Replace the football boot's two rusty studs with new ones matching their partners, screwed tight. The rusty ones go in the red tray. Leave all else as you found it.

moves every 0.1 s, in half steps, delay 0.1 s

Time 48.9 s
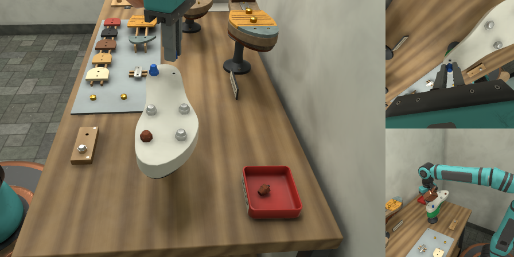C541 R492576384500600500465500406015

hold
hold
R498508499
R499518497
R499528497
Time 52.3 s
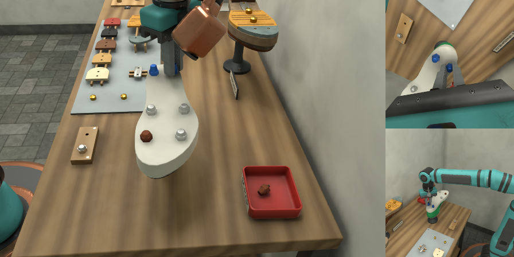C541 R492584384500600500567500574015

R500502500501656498500
R500502500501656498500
R500502500500652500500
R500502500500642500500
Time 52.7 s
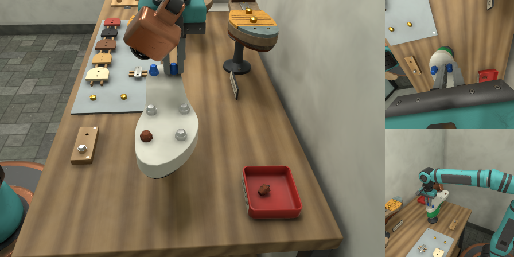C541 R493584384500600500600500500015

R500502500500626500500
R500502500501602498500
R500502500500580500500
R500502500500550500500
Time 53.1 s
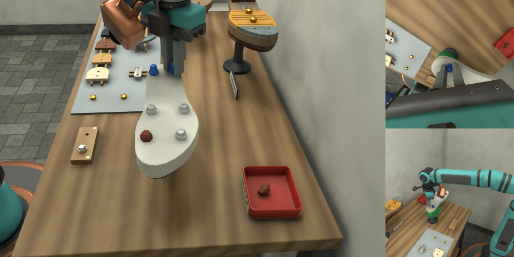C541 R493584384500600500575500434015

hold
hold
hold
hold
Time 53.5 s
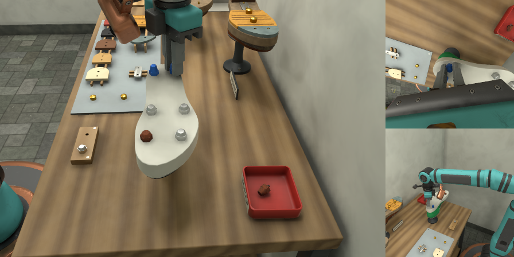C541 R493584384500600500560500420015

hold
R500502500500502500510
R500502500498502499509
hold
hold
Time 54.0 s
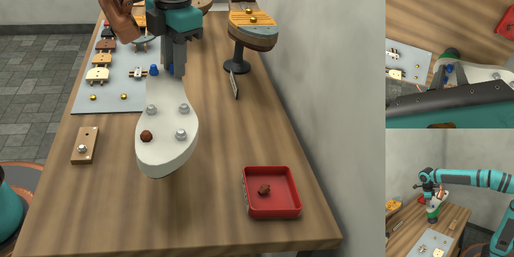C541 R493584384500600500559500419025

R496496498501474498500
R496496498500430500500
R496496498500388500500
R497496501500360500500
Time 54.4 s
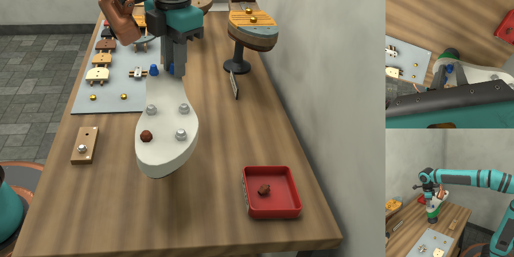C541 R493584384500600500568500426024

R497496501500350500500
R497496501500348500500
R498496499500346500500
R498496499500346500500
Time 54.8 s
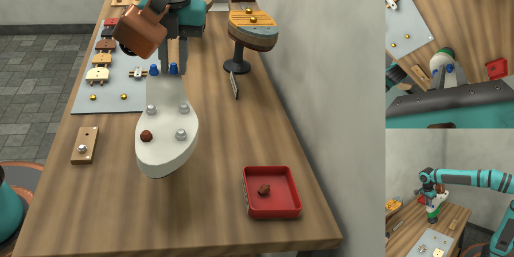C541 R493584384500600500600500495024

R498498499500346500500
R497498501498346499500
R497498501498346499500
R497498501500346500500
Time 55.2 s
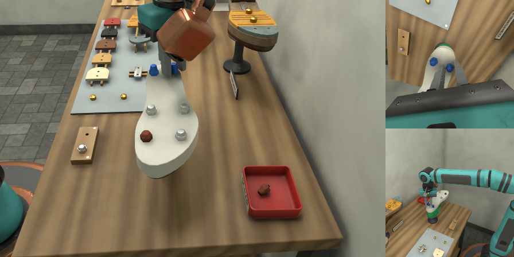C541 R493584384500600500571500570024

R498498499500346500500
R498498499500348500500
R498498499500348500500
R498498499500346500500
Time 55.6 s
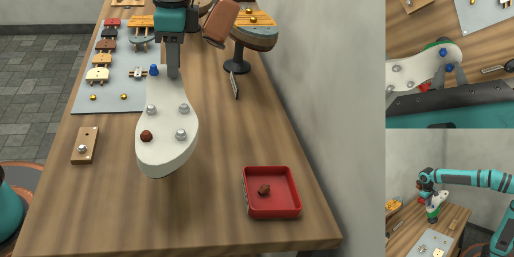C541 R493584384500600500495500600024

R498498499500346500500
R498498499500346500500
R498498499500346500500
R498498499500346500500
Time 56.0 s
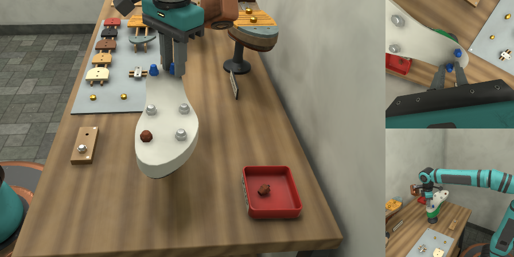C541 R493584384500600500423500564024

R498498499499346502500
R498498499499346502500
R498498499499346502500
R498498499500346500500
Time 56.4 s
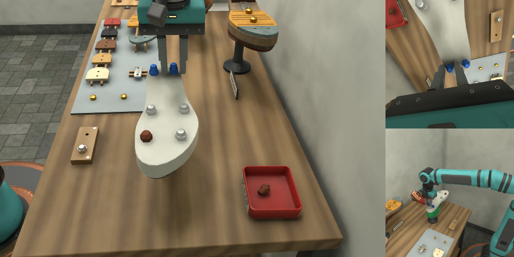C541 R492584384500600500400500496024

R498498499500358500500
R498498499500380500500
R499498502499414502500
R499498502499450502500
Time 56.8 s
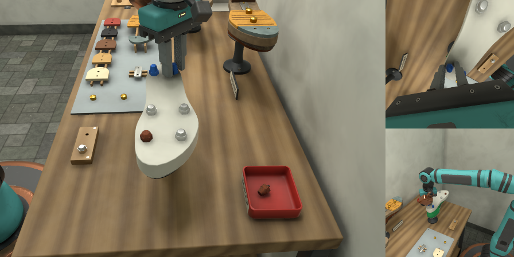C541 R492584384501600500435500424024

hold
R498498499500492500500
R498496499500498500476
hold
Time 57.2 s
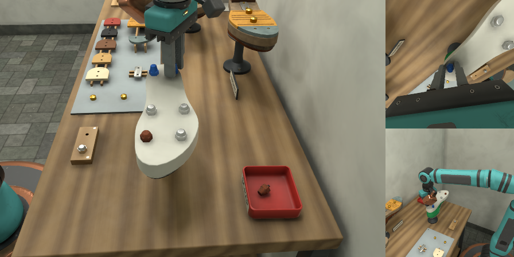C541 R493584384500600500460500409024

hold
hold
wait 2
R498498499501546498500
R498498499501594498500
